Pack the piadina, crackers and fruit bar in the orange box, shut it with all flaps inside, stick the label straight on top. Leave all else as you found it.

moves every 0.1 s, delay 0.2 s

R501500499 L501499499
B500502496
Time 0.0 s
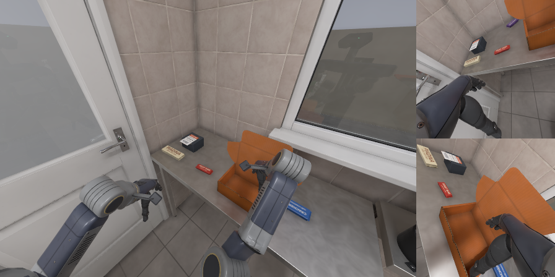C534 R555609342500600500510500599096t515488623i521606624m504606625r487607622l472604602e515607274 L453617326500600500490500401096t515512623i521394624m504394625r487393622l472396602e405615260

B499509486
B498518473
B497526460
B497533449
B497539439
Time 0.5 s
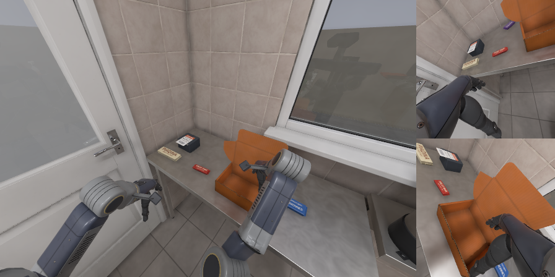C534 R554609342500600500510500599096t515488623i521606624m504606625r487607622l472604602e514607274 L452617326500600500490500401096t515512623i521394624m504394625r487393622l472396602e404615260

B497543432
B497545428
B497546426
B497546427
R501499499 B498544431
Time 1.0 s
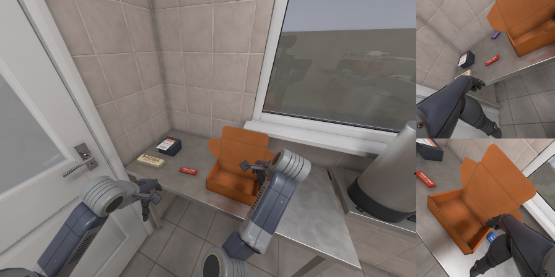C534 R555609342500600500510500599096t515488623i521606624m504606625r487607622l472604602e515607274 L453617326500600500490500401096t515512623i521394624m504394625r487393622l472396602e405615260

B498540437
B497535446
B497528456
B498520468
B499511482
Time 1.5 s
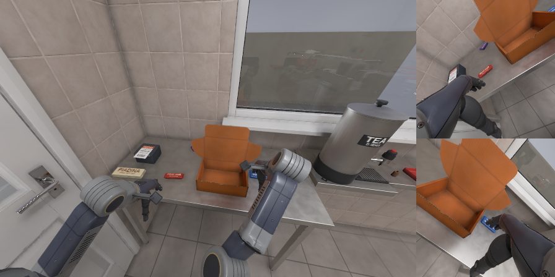C534 R555609342500600500510500599096t515488623i521606624m504606625r487607622l472604602e516607274 L453617326500600500490500401096t515512623i521394624m504394625r487393622l472396602e405615260

hold
hold
hold
hold
hold
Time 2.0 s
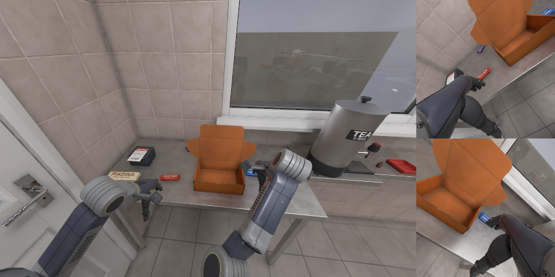C534 R555609342500600500510500599096t515488623i521606624m504606625r487607622l472604602e514607274 L453617326500600500490500401096t515512623i521394624m504394625r487393622l472396602e404615260

R503503505t500505501i500495501m500495500r500495500l500497502 L493501503t500496501i500505501m500505500r500505500l500503502
R509509512 L486503509500500501500
R516516522500501500500t500505501i500494501m500495500r500495500l500497502 L475506517500500502500t500496501i500506501m500505500r500505500l500503502
R520520530t500505500i500496500m500495500r500495500l500496502 L466508524500499503500t500495500i500504500m500505500r500505500l500504502
R522523534t500503501i500499500m500499500 L460509527501498503500t500493501i500503500m500501500e492494494
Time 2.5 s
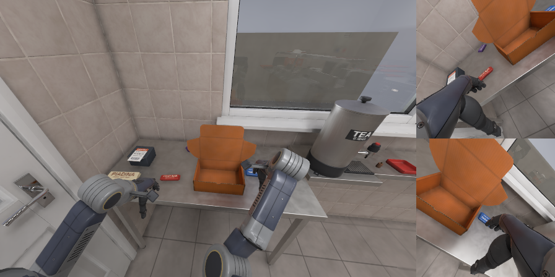C534 R558613347500600499511500599093t515493624i521600625m504601625r488601622l472601604e517607277 L446619330499600499490499401094t515508624i521400625m504399625r488398622l472399604e404615258

R523524536501501500500t500510501i500496500m500498500 L459509527501499503500t500497500m500502500l500501501e491492496
R523524537t500504500i500498500 L459509527501499503500l500501500e492492500
R523524537t500510501i500495501m500496500 L459509528501499504500m500502500
R522524537501501500500t500495499i500501500m500498500 L460509527501499503500
R520523539e520489519 L460509527501499502500l500497499
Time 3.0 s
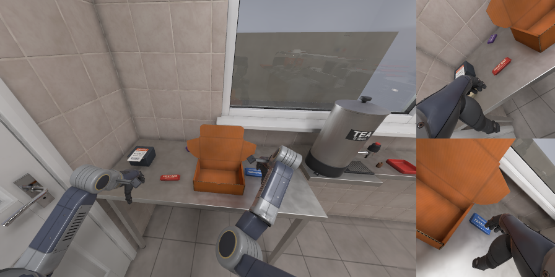C534 R570626367500600499512501599079t515502625i521595626m504597625r488598622l472598606e527605286 L424624346493600500492499400085t515503624i521403625m504402625r488402622l472405607e399610257

R516522539e520487519 L459509527501499503500
R511520538 L458509527501499503500
R507516529i500501500 L459509527501500503500
R504510518 L459509527501499504500e494486517
R501504509 L460509527501499504500e495485519
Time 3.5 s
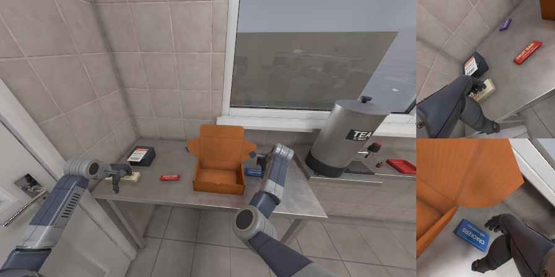C534 R577638387500600499512501599084t515497624i521596626m504596625r488598622l472598606e538599296 L400630361489599500493499400085t515503624i521403625m504403625r488402622l473403606e396605263

R500500502 L461509528501499505500e498485522
L464510530501499505500e501485527
R501499499501500500500 L469510531501499504500e504485529
R501500499 L478508525501499503500e505487525
L487505517501500503500
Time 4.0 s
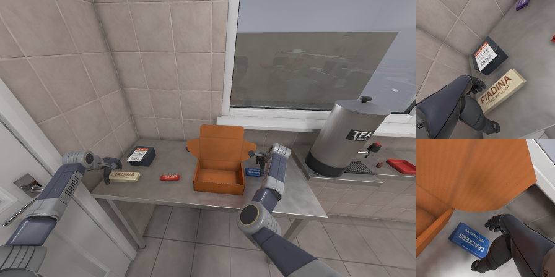C534 R578639390500600500512500599085t515497624i521597626m504596625r488598622l472598606e540598297 L379636378482598500495499400085t515503624i521403625m504403625r488402622l473403606e395596276

L495502508
L500499502501500501500
hold
hold
hold
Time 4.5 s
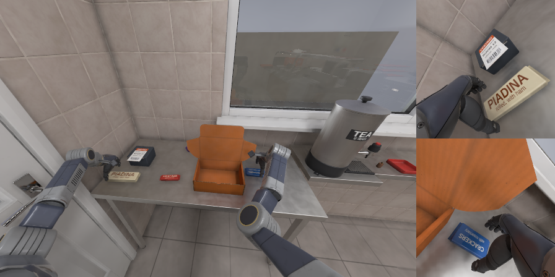C534 R578639389500600500512500599085t515497624i521597626m504596625r488598622l472598606e539598296 L375637383479598501495500400085t515503624i521403625m504403625r488402622l473403606e397593280

hold
R501499498 L502499498
R502499498
L502498498
hold
hold
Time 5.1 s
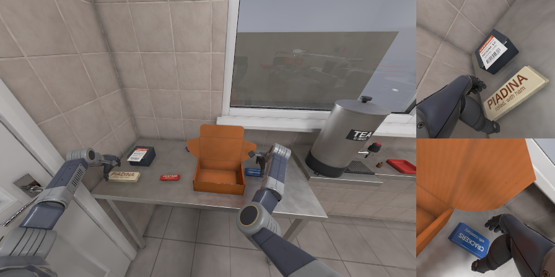C534 R578639389500600500512500599085t515497624i521597626m504596625r488598622l472598606e539598296 L375637383479598501495500400085t515503624i521403625m504403625r488402622l473403606e396594280

hold
L502510498500499500500t500492500i500508500m500508500r500508500l500507503
L503520497t500488500i500512500m500512500r500512500l500511503
L503521496500499500500t500489500i500511500m500512500r500512500l500511503
L502516497t500489500i500511500m500512500r500512500l500512501
L501508497t500489500i500512500m500512500r500512500l500512500
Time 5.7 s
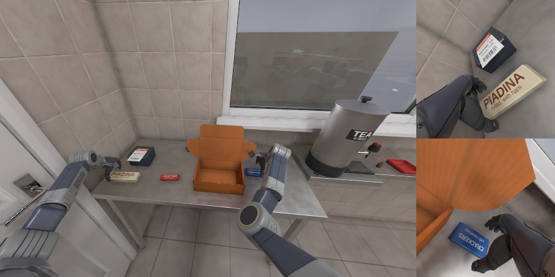C534 R578639389500600500512500599085t515497624i521597626m504596625r488598622l472598606e539598296 L376643382480598500496500400067t515494625i521413625m504412625r488412622l473412609e398597279

L501502498t500490500i500511500m500511500r500510500
Lt500498500i500501500m500500499r500501500l500501500
L501499499t500489499i500502499m500499499r500501500l500498500
L501494499t500480497i500506499m500501499r500502499
L502486499t500479497i500509499m500504499r500502499
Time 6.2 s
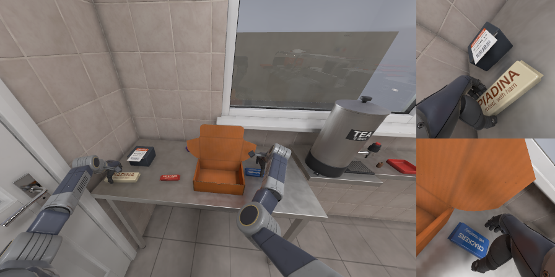C534 R578639389500600500512500599085t515497624i521597626m504596625r488598622l472598606e539598296 L376646382479598500497500400053t516489625i521421626m504421625r487422622l472424610e398598279

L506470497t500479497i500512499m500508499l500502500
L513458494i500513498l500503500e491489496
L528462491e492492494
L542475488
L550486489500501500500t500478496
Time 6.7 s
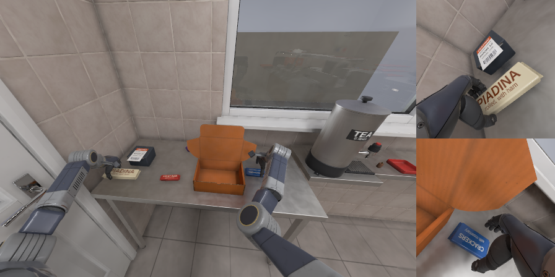C534 R578639389500600500512500599085t515497624i521597626m504596625r488598622l472598606e540598296 L380633380479598501497500400051t516487625i521421626m504421625r487421621l472425609e395595276

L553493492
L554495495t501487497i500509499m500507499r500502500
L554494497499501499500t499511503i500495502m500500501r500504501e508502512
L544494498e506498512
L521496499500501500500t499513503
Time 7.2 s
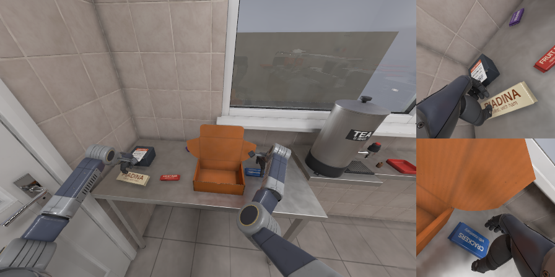C534 R578639389500600500512500599085t515497624i521597626m504596625r488598622l472598606e539598296 L407627376479598501496500400016t516464621i521435624m504430624r487424621l472425609e398599277

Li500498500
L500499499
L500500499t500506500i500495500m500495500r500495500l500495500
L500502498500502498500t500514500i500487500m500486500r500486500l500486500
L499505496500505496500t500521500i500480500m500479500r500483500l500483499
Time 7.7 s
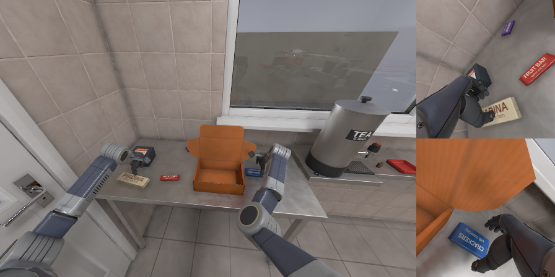C534 R578639389500600500512500599085t515497624i521597626m504596625r488598622l472598606e539598296 L416627376479598501495500400036t515479624i521427625m504428625r487427622l472425609e399599279

L496510495499508493500t500520500i500481500m500481500r500482500l501486497
L495514494498510491500r500487499l500491496
L493517494498510490500
L494517496499510491500
L496512498499508493500
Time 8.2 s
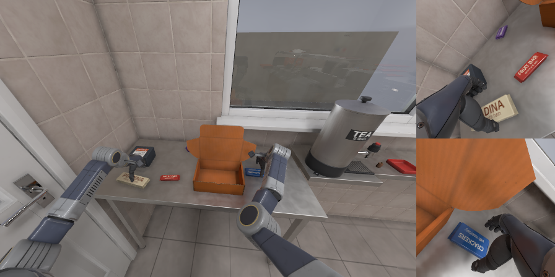C534 R578639389500600500512500599085t515497624i521597626m504596625r488598622l472598606e539598296 L414632374491600501482499402085t515504625i521403626m504404625r487403622l473406607e399602274

L498505499500504496500
L500501499500502498500
L500500499
hold
hold
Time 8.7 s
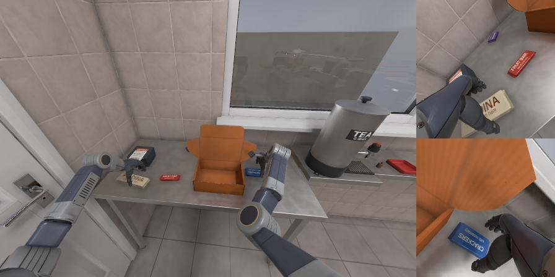C534 R578639389500600500512500599085t515497624i521597626m504596625r488598622l472598606e539598296 L413637374500600500472500404086t515504625i521403626m504403625r487402621l473406607e399603274

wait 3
L500499498
hold
hold
L500510498t500499500m500502500r500503500l500502501
L499520498t500491500i500509500m500510500r500511500l500511502
L499522497t500489500i500511500m500512500r500513500l500513502
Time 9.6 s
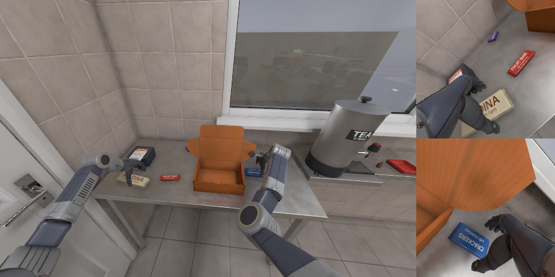C534 R578639389500600500512500599085t515497624i521597626m504596625r488598622l472598606e539598296 L412638374500600500472500404086t515504625i521403626m504403625r487402621l473406607e400604273

L500516498t500490500i500510500m500512500r500513500l500512500e502503498
L500509498t500490500i500510500m500512500r500513500l499509500
Lt500490500i500511500m500512500r500512500l500504500
L501500498500501500500t500491500i500511500m500505500r500505500l500499500
L501499499t500498500i500500499m500500499r501500500l500499500
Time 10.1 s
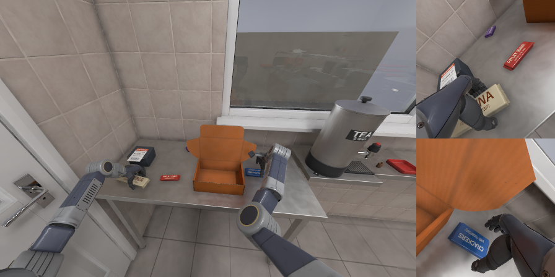C534 R578639389500600500512500599085t515497624i521597626m504596625r488598622l472598606e539598296 L411647373500600500472500404055t515490625i521418626m504421625r487421621l473423609e401606272

L501494499t500490499i500501499m500501499r500501500
L504487499t500482498i500506499m500504499
L518477498500499500500t500480497i500509499m500505499l500501500
L535471496t500479497i500512499m500509499r500503499
L546474496500498501500m501510499r501504499
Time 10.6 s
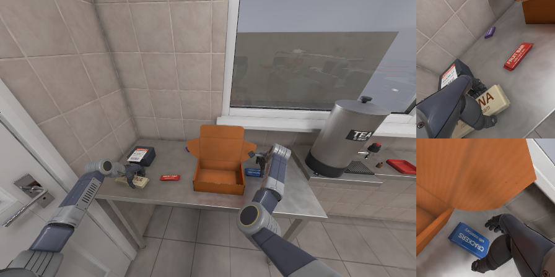C534 R578639389500600500512500599085t515497624i521597626m504596625r488598622l472598606e540598296 L413643373500600500471500404051t515488625i521421625m504421625r487422622l473422609e401605272

L550479496m501510498e504498512
L553483496500498500500l500501500e506497515
L553484497500498500500m500509498r500503500e509497518
L553484498500498500500e512496523
L552483499500498500500e513493526
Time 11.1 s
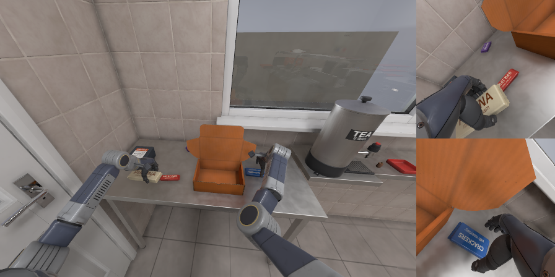C534 R578639389500600500512500599085t515497624i521597626m504596625r488598622l472598606e539598296 L438631371500600500475500403051t516488625i521422625m504422626r488422621l473424609e403604279

L552482501500498500500e516491529
L553483501500498500500e519490531
L553484501500497500500e522488532
L553485502e526488531
L553488502501498500500t499479497l500501500e530488530
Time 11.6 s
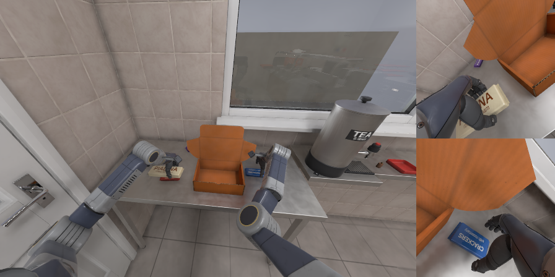C534 R578639389500600500512500599085t515497624i521597626m504596625r488598622l472598606e539598296 L467623372500600499479499402051t516488625i521422625m504422626r487422622l473424609e413600294

L554491501501497501500e533488528
L554494500500497501500e536488526
L554496500500498500500e538489523
L554500500500498500500e540491519
L554502500501497500500e543491516
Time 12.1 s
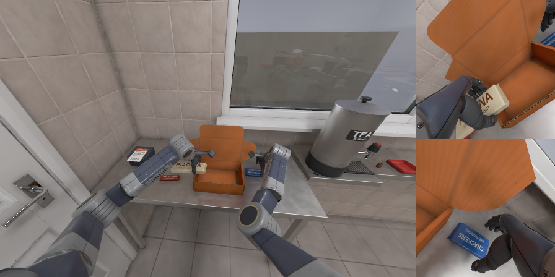C534 R578639389500600500512500599085t515497624i521597626m504596625r488598622l472598606e539599296 L496619373500600499484499401051t515488625i521422625m504422626r487422622l473425609e431593309

L553504500501497500500e544490513
L550505501501498500500e543491509
L538504501501498500500e536492506
L524502500e523494503
L511501499
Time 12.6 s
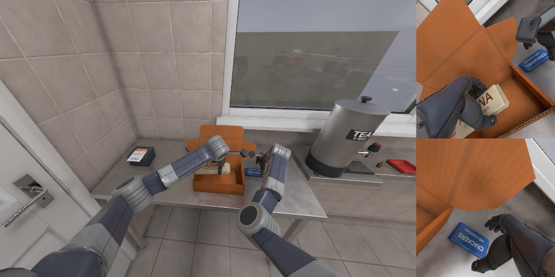C534 R578639389500600500512500599085t515497624i521597626m504596625r488598622l472598606e539598296 L524621374500600500488500401051t515488625i521422625m504422626r487422622l473425609e453588315

hold
hold
hold
hold
Lt498479496r501504499l500501500
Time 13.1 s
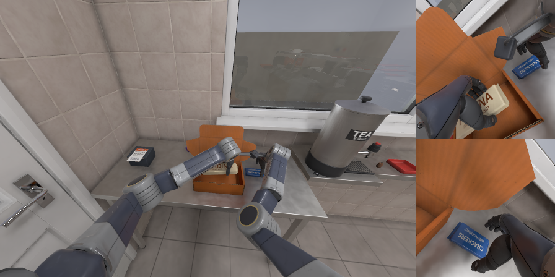C534 R578639389500600500512500599085t515497624i521597626m504596625r488598622l472598606e539598296 L529622374500600500489500401051t515488625i521422625m504422626r487422622l473425609e456588315

hold
L499499499
hold
hold
hold
R500508499t500509500i500493500m500492500r500492500l501496502 L500507501
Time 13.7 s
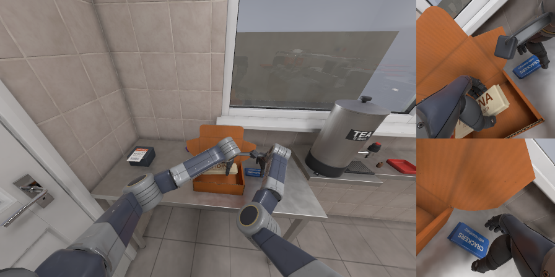C534 R578639389500600500512500599085t515497624i521597626m504596625r488598622l472598606e539598296 L529622374500600500489500401051t514488624i521423626m504423626r488422622l473426609e455588315

R500516499t500512500i500489500m500488500r500488500l501493503 L501517503500499500500t501478497r500503499
R500517499500499500500t500512500i500489500m500488500r500488500l500492503 L501530503
R500513499t500511500i500490500m500488500r500488500l500489502 L500537502500500500500
Rt500511500i500489500m500488500r500488500l500488501 L499538500
R499501499t500510500i500489500m500490500r500489500l500488500 L499534499e501511494
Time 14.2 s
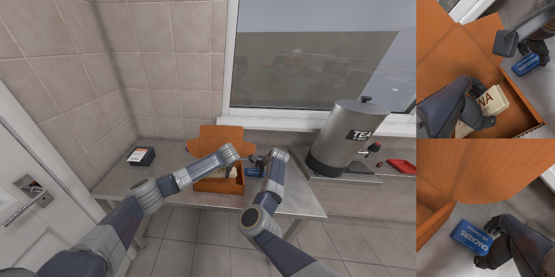C534 R578646389500600500512500599057t515511624i521584626m504582625r488583622l472588609e540601295 L529634375500600500490500401051t514488624i521423626m504423626r488422621l473426609e456593313

Rt500502500i500501500m500500499r500499500l500495500 L500523498
Rt500511499i500499499m500500499r500499500 L499512499
R500499498t500520497i500496499m500498499 L500505499
Rt500520497i500492499m500495499
Rt500521497i500488499m500491499r500497499l500497500
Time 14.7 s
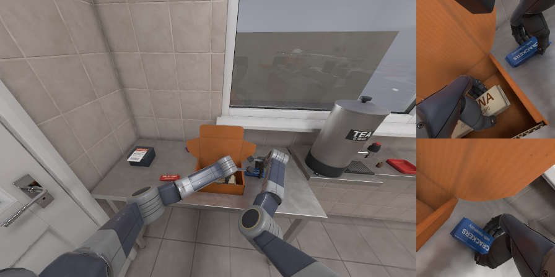C534 R578647389500600500512500599051t516514625i521580625m504579625r487578622l472578609e540601295 L529645376500600500490500401051t515489624i521423626m504423626r488423621l473426609e457597311

hold
Rt500520496l500497500
Rt499521496
R499499499
hold
R499498499
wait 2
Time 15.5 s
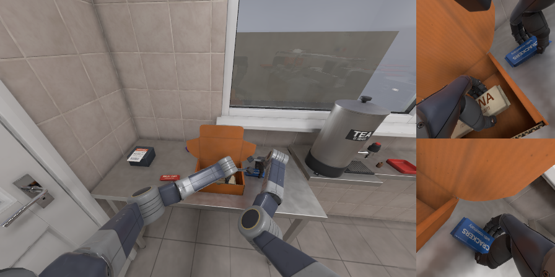C534 R577647389500600500512500599050t515514624i521579626m504578626r487578622l472575609e540601295 L529645376500600500490500401051t515489624i521423626m504423626r488423621l473426609e457597311

hold
Lt500489499i499505499m500504499r500501500
Lt501500500i500501500m500501500r500501500
Lt500501500i500498500m500498500r500498500l500498500
Lt500502500i500497500m500497500r500497500l500497500
Lt500503500i500496500m500496500r500496500l500496500
L499499499t500507500i500492500m500491500r500492500l500489500
Lt500504500l500489500
Lt500501500l500492500
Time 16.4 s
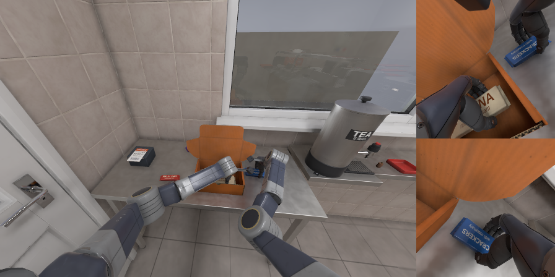C534 R577646389500600500512500599050t515514624i521579626m504578626r487578622l472575609e540601295 L529645376500600500490500401059t515493624i521419626m504419626r488419621l473422609e457597311

Lt500498500r500498501l500497500
Lm500500499l500499500
hold
hold
L499495498
L499487498
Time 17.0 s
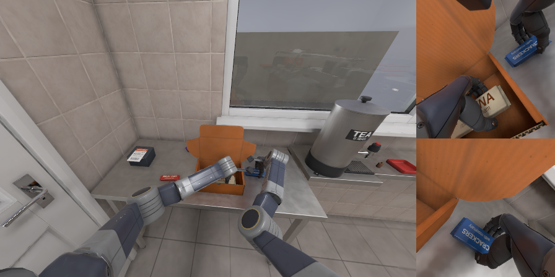C534 R577646389500600500512500599050t515514624i521579626m504578626r487578622l472575609e540601295 L529645376500600500490500401066t515494624i521413626m504412625r488412622l473411609e457597311

R499496499 L499475497
R499491499 L500461496
R500481494 L492456495e493485508
R501469485 L480460493500499500500e483488506
R500463475 L466471493500498500500e473496501
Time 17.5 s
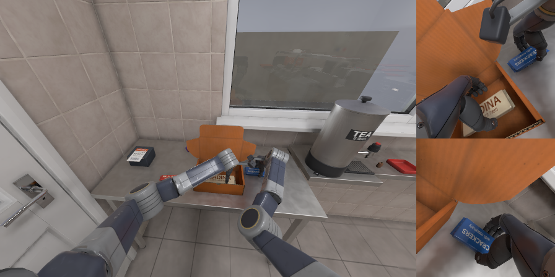C534 R577642388500600500512500599050t515514624i521579626m504578626r487578622l472575609e539600295 L528630374500600500490500401066t515494624i521413626m504412625r488412622l473411609e454592313

R496463467 L454484493499497500500e464504495
R489466465 L446494495499497500500e460508490
R479468468 L445495499500497500500e461508487
R468474475 L445496504500497500500e465507486
R458482483 L446499508499497500500e468506486
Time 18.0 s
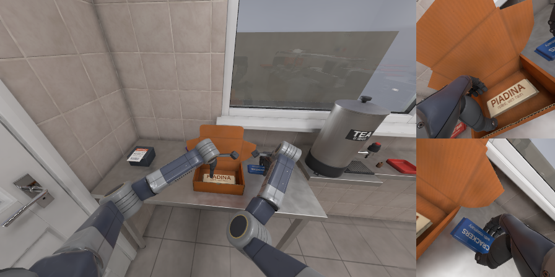C534 R573623373500600501512499599050t515514624i521579626m504578626r487578622l472575609e529602290 L503622372500600500495500400066t515494624i521413626m504412625r488412622l473411609e435594310

R452490491 L447505509499498501500e471506484
R450496497t498521496m501492498r501497500 L449512509500498501500e473508481
R450501501499499500500 L451519508500498500500e476511479
R450504504 L452524507500498500500e479513477
R451505506 L453525506e482512477
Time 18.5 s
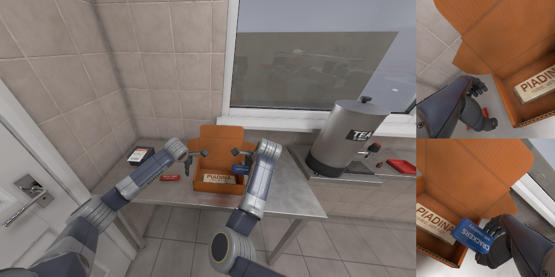C534 R548619369501600500511500599050t514514624i521579626m504578626r488579622l472575609e518603281 L475626377500600500499500400066t515494624i521413626m504412625r488412622l473411609e419599300

R453505508500499501500 L455526506e485511479
R461504508t501521496i499490498 L462522506e489508483
R473502506 L473515504
R485501503501500500500 L485508502500499500500
hold
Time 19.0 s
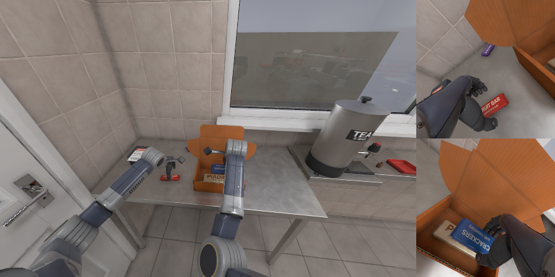C534 R525621374500600499510501599050t514514624i521578625m504578626r488578622l472575609e513601278 L453639381500600500500500400066t515494624i521413626m504412625r488412622l473411609e412604289

L500499499
hold
R501499499
Rt502522497
hold
R502499499 L502499499
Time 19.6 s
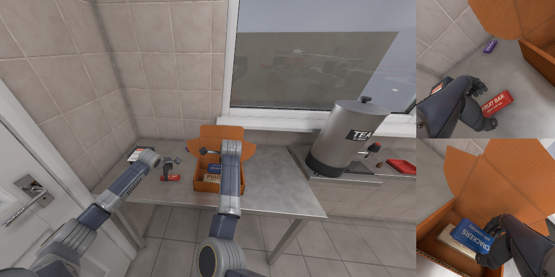C534 R524622374500600500510500599050t514514624i521578625m504578625r488578622l472575609e512601277 L451640381500600500501499400066t515494624i521413626m504412625r488412622l473411609e412604289

hold
hold
hold
R501506500 L501507499t500492500i500508500m500508500r500508500l500507500
R502513502 L502515499t500488500i500511500m500512500r500511500l500511500
